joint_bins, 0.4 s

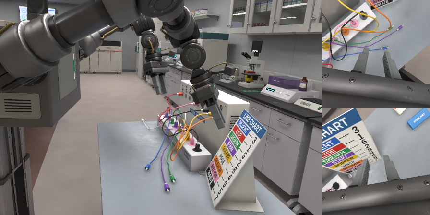R joints 121 14 -120 101 -70 -2 13, 614 -175 292, 44 -16 -88, -34 -94 0, 32. L joints 128 36 -114 131 -54 6 -35, 464 160 313, 26 -28 -92, -67 -74 4, 32. Torso joints 812. Base. Camera 373 -883 519, 8 96 -25, 100 -8 5

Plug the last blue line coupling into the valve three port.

128 128 128 128 128 128 128 75 101 132 129 136 142 113 71 75 128 128 128 128
